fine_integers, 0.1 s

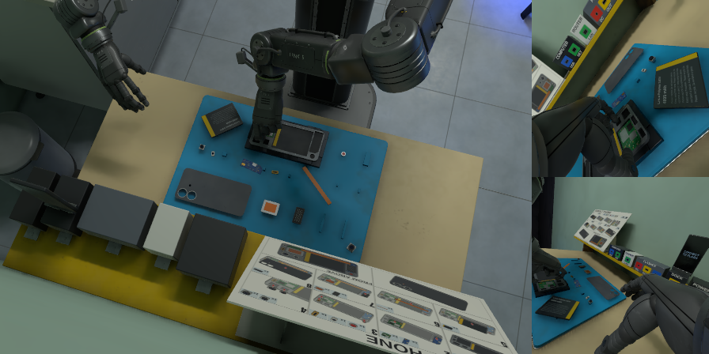R 433 -322 142, 0 50 -87, 87 43 25, 81, tips 13 -10 103, 18 89 104, 3 90 105, -11 90 102, -24 88 86. L 402 -50 38, -1 16 -99, -100 1 1, 28, tips 13 -11 91, 13 -67 91, 5 -36 62, -8 -34 55, -18 -34 47. Base. Camera 855 113 1068, -30 -12 -95, -28 96 -3
43313,-32209,14237,-14034,-24319,-6485,8060,1254,-1036,10329,1775,8899,10427,331,8962,10528,-1055,8990,10218,-2367,8784,8576,40192,-5030,3751,-21321,21493,1810,2781,1337,-1119,9079,1339,-6680,9135,489,-3641,6181,-812,-3364,5490,-1837,-3405,4706,0,0,0

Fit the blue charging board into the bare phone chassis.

43317,-32217,14230,-14035,-24325,-6493,8060,1252,-1034,10329,1776,8898,10428,330,8961,10528,-1056,8989,10218,-2368,8783,8577,40209,-5033,3768,-21317,21499,1817,2794,1342,-1158,9075,1340,-6695,9139,490,-3644,6193,-815,-3391,5485,-1738,-3305,5018,-3,-14,2
